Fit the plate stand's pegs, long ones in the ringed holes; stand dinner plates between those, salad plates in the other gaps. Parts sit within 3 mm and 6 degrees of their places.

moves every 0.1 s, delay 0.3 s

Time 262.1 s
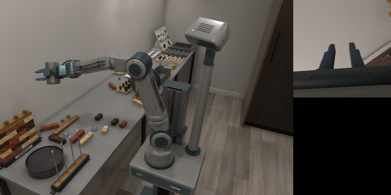C530 R361620518410531531505578437028e495583471

R507528501473530493500
R508529489474528491500e473513491
R509529477474525490500e474514488
R510528467475521489500e476514488
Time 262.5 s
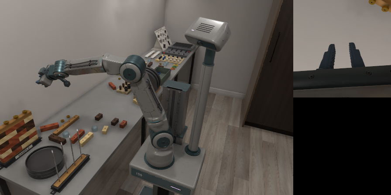C530 R362628520432553550470542414028e486587468

R511526461476519489500e478513489
R511523456478516488500e479513489
R511519452480513488500e481513490
R512515451481511488500e483513490
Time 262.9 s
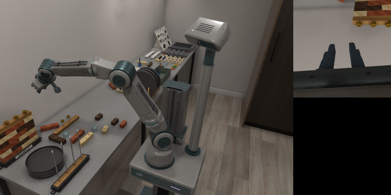C530 R366640509458579544444516418028e476592464

R512511453483509488500e485513491
R512508455485507489500e486512491
R511506459487505489500e488511492
R511503463489504490500e490509493
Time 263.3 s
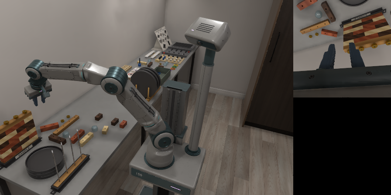C530 R370648489478595524431503428028e469598459

R509502469491503492500e492507495
R508502475492502494500e494506496
R506500481494501495500e495505497
R504499488496500496500e496504498
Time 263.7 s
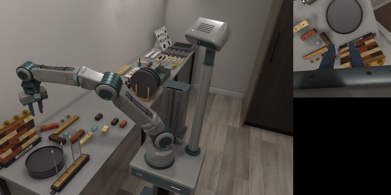C530 R374650472493599508426500433028e464601456

R502500494
hold
hold
R500500500
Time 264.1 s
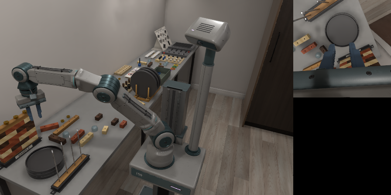C530 R376650465500600500425500434028e463603455

hold
R498505500
R492517499
R485531499
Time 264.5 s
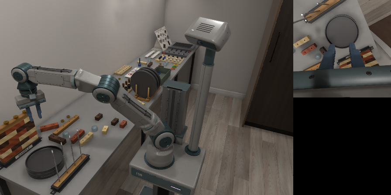C530 R376650465500600500425500434028e463603455

R478542498
R476547498
R475549497
R475550498
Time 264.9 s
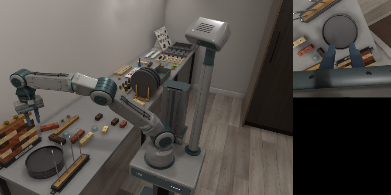C530 R370662464500600500425500434028e458608455

R474550497
R474550498
R475550498
R477549498
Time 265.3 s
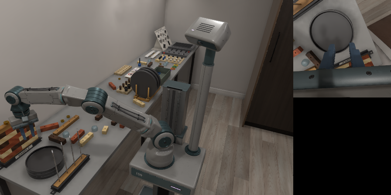C530 R360683464500600500425500434028e447621455

R481547498
R486544499
R491541499
R495537499
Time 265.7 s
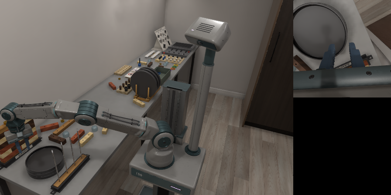C530 R350704463500600500425500434028e437639457

R498533500
R500525500
R501513500
hold
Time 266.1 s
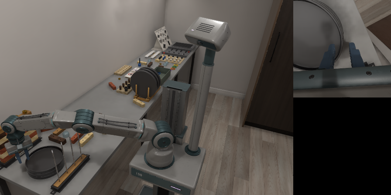C530 R347720463500600500425500434028e434648458

hold
hold
hold
hold
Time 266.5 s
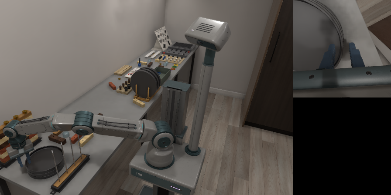C530 R347723463500600500425500434028e434649457

R500501499
R500504499
R501506498500501500500
R501506499
R500505500
R500506501
R500506500
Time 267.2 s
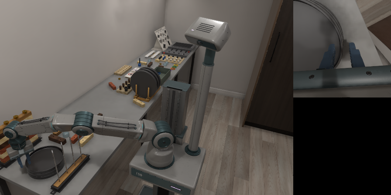C530 R348725462500600500425500434028e434649457

R501506500
R501506500
R500506500
R500506500
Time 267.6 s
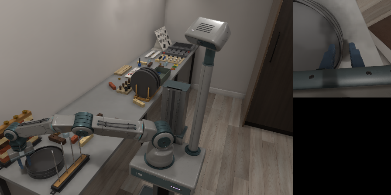C530 R348727462500600500424500434028e434651457

R500505500
R500505500
R500505500
R500500500
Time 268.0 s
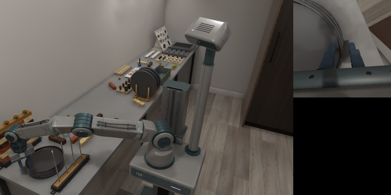C530 R348730463500600500424500434028e433652457

hold
hold
hold
hold
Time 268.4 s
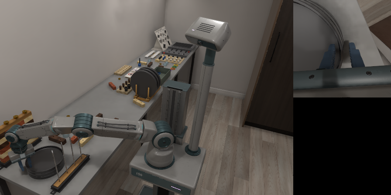C530 R348730463500600500424500434028e433652457

hold
R500500500500500500472
hold
hold
hold
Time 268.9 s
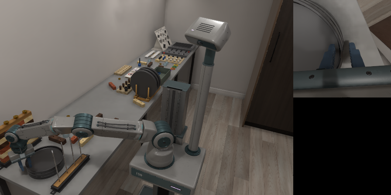C530 R348730463500600500424500434028e433652457

hold
hold
R499495499498500502500
R499489498496500505500
R499485497493500507500
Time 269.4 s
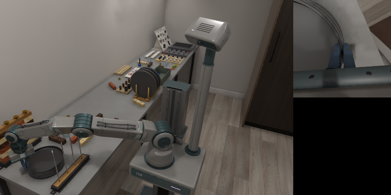C530 R348730463500600500425500434005e433652457

R498485497492500508500
R497483498490500510500
R497479497488500513500
R499474499487500514500
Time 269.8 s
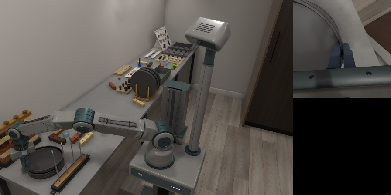C530 R347725462491599492425489435006e436642457

R500470500487500514500
R500471500487500513500
R501471500487500513500
R501472500487500514500
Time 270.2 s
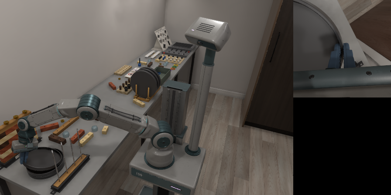C530 R346716461472593475430462439005e443626464

R501473500487500514500
R501474501487500514500
R500476500487500514500
R500478500487500513500
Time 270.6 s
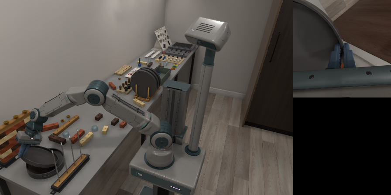C530 R346704461454579460441439448005e450615475

R500478500487500513500
R500474500487500514500
R499469499487500514500
R499465499487500514500
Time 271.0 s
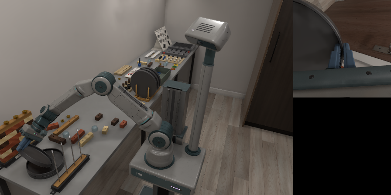C530 R346695461439560447455420461005e456612490

R498462498488500514500
R498461498488500513500
R499460498487499513500
R499461498487499514500
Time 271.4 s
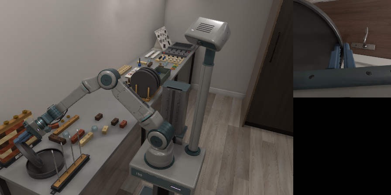C530 R345681461429535439474406477005e460611501

R499461500488500513500
R500459499491500510500
R501456498494500507500
R501460499497500504500
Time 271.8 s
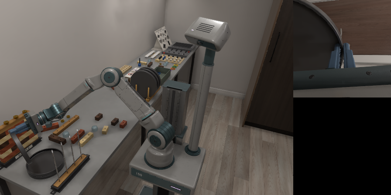C530 R344665460425509435493400494005e462612506

R500468500e509490499
R500481500e505495501
R500492500499500501500e502499500
hold
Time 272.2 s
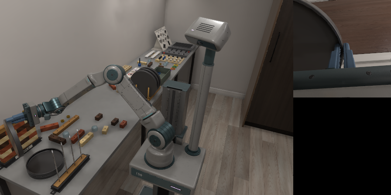C530 R344649460425501434500400499005e466607505

hold
hold
B498500500
B494500500
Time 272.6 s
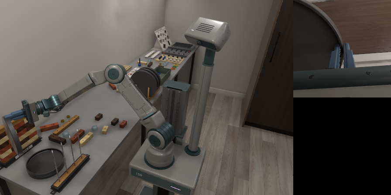C530 R344648459425500434500400500005e467607505

R501499501 B489500500
B484500500
B480500500
B476500500
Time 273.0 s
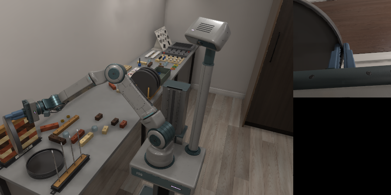C530 R345648461425500434500400500005e468607507

B472500500
B467500500
B463500500
B459500500
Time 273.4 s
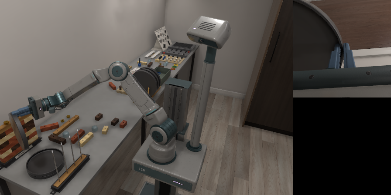C530 R349648470425500434500400500005e472607516

B456500500
B452500500
B448500500
B445500499
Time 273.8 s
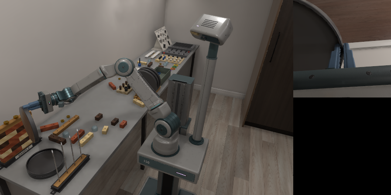C530 R356648486425500434500400500005e479607531

B442500499
B439500500
B436500500
B434500500
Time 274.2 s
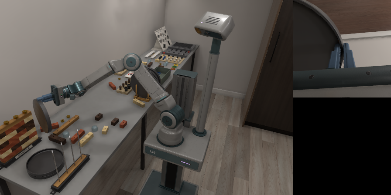C530 R366648507425500434500400500005e488607552

B431500500
B429500500
B428500500
B426500500
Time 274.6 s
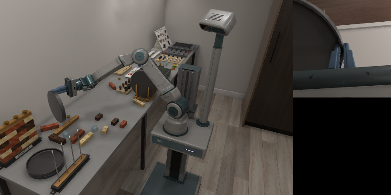C530 R377648532425500434500400500005e499607578

B425500500
B424500500
B423500500
B422500500
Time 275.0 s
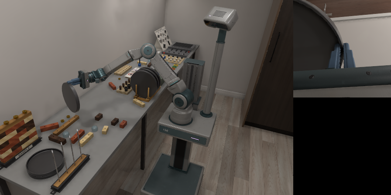C530 R390648561425500434500400500005e512607606

B422500500
B422500499
B422500499
B423500500
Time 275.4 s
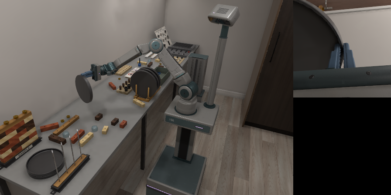C530 R403648591425500434500400500005e526607636

B424500500
B425500500
B426500500
B428500500
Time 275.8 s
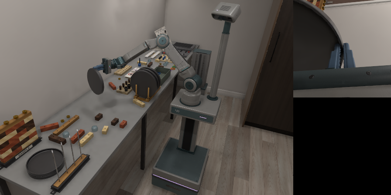C530 R417648621425500434500400500005e539607666

B430500500
B432500500
B434500500
B437500500
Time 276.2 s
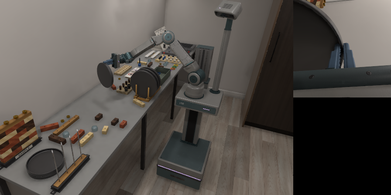C530 R429648649425500434500400500005e552607694

B439500500
B442500500
B445500500
B449500500
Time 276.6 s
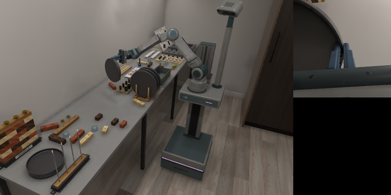C530 R440648674425500434500400500005e563607719

B453500500
B456500500
B460500499
B464500499
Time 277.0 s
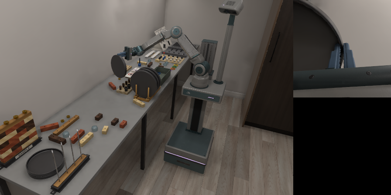C530 R450648694425500434500400500005e572607739

B468500500
B472500500
B477500500
B481500500
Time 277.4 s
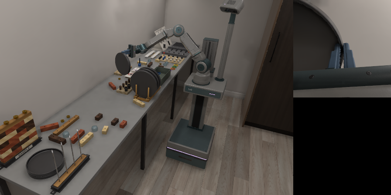C530 R456648708424500434500400500005e579607753

B485500500
B490500500
B495500500
hold
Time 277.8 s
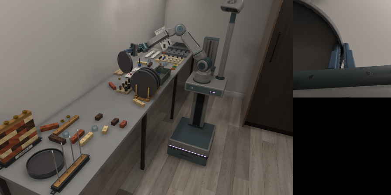C530 R460648716424500434500400500005e582607761

hold
hold
hold
R512488500500497500500
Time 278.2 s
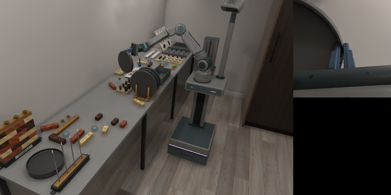C530 R460648717424500434500400500005e583607762

R524475500500494500500
R536464500500491501500
R541461500500490501500
R545462501499489501500
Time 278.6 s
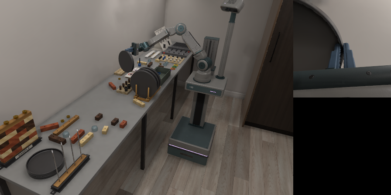C530 R465643717427501431499400500005e587604761

R550464500499488501500
R553470501500488501500
R555475501500488501500
R558482501500488501500
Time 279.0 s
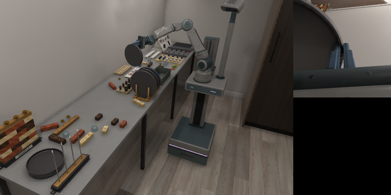C530 R483628717439500421500400500005e600593758

R558492499499487501500
R550512496499489501500e518493496
R537531492499492501500e506499504
R519545490500495500500e491506512
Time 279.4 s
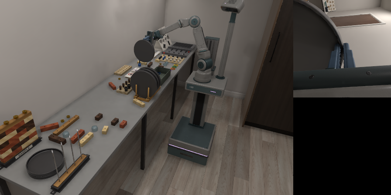C530 R507621716453500412500400500005e614586751

R505553488e479513519
R497553488500499500500
R496548488
R497539490
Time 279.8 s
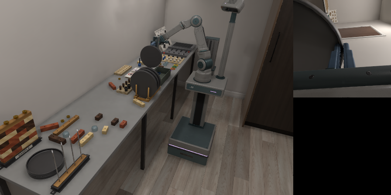C530 R516638712460500408500400500005e612588756

R497529492
R499515496
R500504499
R501499500
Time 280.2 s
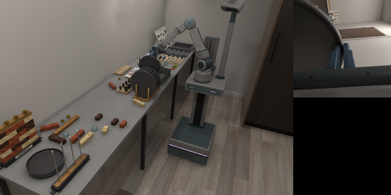C530 R515655708460500408501400500005e602594763

hold
R500501499
R500510497500501500500
R499522495500503499500
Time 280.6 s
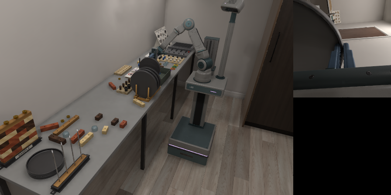C530 R514657707460501408500400499005e601595763

R498533496500503499500
R499540499e479523518
R500544501e476527520
R501543501e476528518
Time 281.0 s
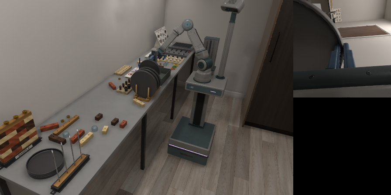C530 R514665706458501409500400499005e597599765

R501536499e480525514
R500528500
R500519501
R500511500
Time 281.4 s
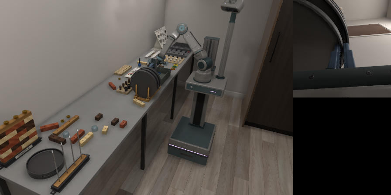C530 R514683706458501409499400499005e587610773

R501504499
R501501500
hold
hold
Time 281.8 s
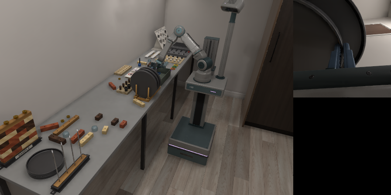C530 R514689706458501409499400499005e584614775

R500497500
R500495501
R500497501
R500502501
